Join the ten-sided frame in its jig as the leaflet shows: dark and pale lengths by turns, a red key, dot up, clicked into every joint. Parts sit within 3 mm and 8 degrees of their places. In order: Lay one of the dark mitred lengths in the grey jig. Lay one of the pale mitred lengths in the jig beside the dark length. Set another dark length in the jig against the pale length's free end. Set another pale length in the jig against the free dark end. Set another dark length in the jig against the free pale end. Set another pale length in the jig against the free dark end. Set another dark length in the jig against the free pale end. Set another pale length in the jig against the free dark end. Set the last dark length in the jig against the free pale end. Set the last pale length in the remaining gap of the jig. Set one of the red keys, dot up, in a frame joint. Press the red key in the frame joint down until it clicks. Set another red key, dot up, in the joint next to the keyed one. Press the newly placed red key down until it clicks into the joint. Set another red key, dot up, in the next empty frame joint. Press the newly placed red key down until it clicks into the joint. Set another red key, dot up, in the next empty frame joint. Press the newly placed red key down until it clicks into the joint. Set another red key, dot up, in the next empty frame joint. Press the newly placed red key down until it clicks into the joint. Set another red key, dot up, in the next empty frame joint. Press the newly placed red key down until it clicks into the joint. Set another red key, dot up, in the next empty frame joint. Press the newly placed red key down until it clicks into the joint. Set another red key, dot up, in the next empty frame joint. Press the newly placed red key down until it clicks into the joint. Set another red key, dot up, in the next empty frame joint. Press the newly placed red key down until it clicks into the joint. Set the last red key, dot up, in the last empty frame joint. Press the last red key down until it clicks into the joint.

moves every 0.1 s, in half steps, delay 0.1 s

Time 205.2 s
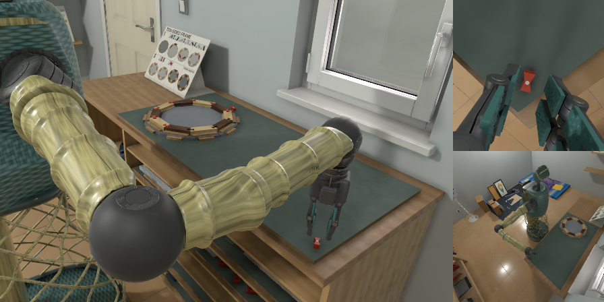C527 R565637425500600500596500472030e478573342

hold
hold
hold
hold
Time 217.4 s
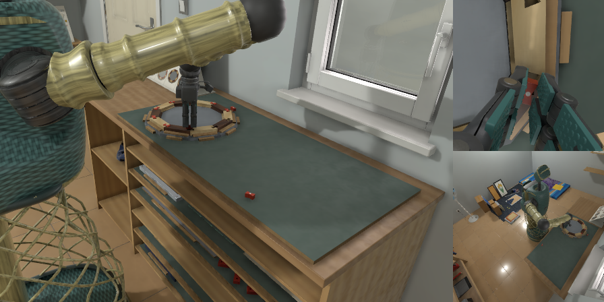C527 R475636567500600500504500400014e524528470

R500512500
hold
R500512500
R498512501e503512503
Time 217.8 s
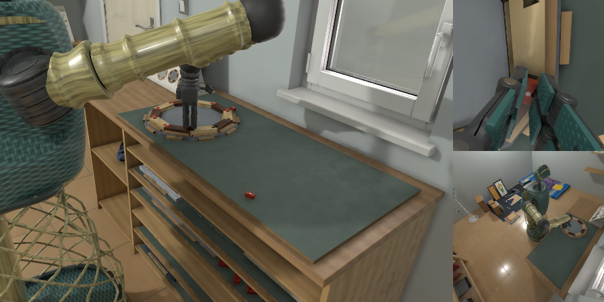C527 R475637567500600500504500400014e524528470

hold
hold
R498502501
R498492501
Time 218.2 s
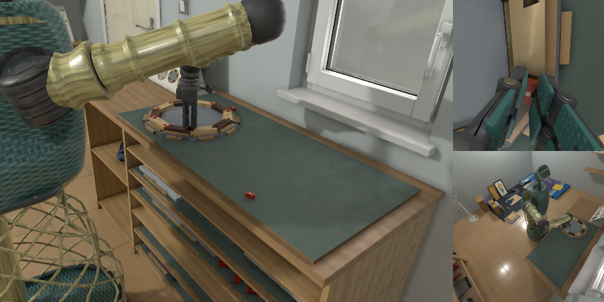C527 R475637567500600500504500400014e524528470

R498490501
R497494499
R497502499
R500508500
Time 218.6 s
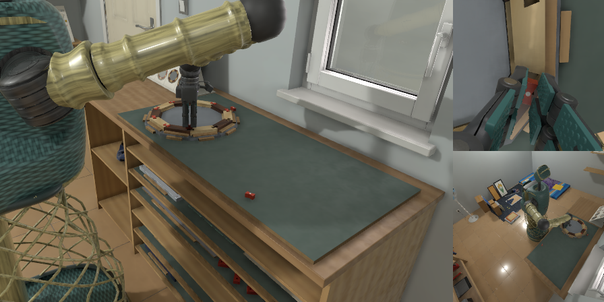C527 R474636567500600500504500400014e524527470

R500512500
R500512500
R500512500
hold
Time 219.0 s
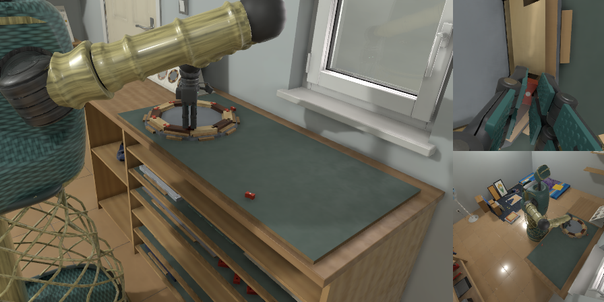C527 R474637567500600500504500400014e524528470

R498512501
Re503512503
hold
hold
R498502501
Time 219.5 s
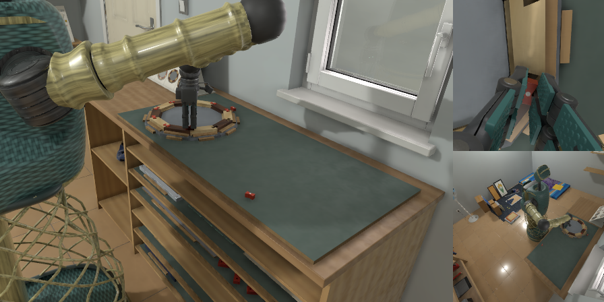C527 R474637567500600500504500400014e524528470

R500494500
R504492499
R508492497
hold
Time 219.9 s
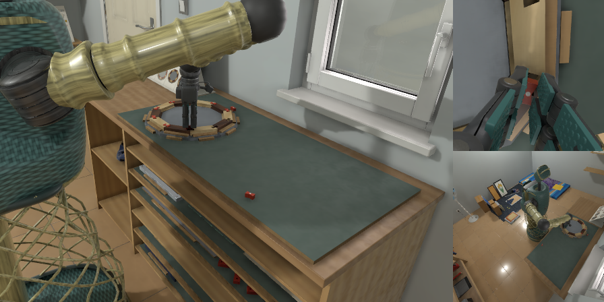C527 R475636567500600500504500400014e524527469

R504498500
hold
R500500500
hold
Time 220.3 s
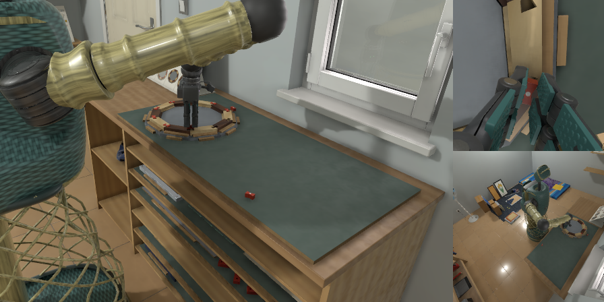C527 R476636567500600500504500400014e524527469

R500502500
R500504500
R498506501
R498510501500498500500
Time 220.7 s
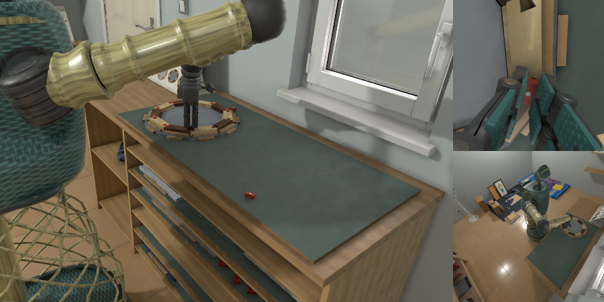C527 R476636567500600500504500400014e524527469

R498512501
R498512501e503512503
R500508500
hold
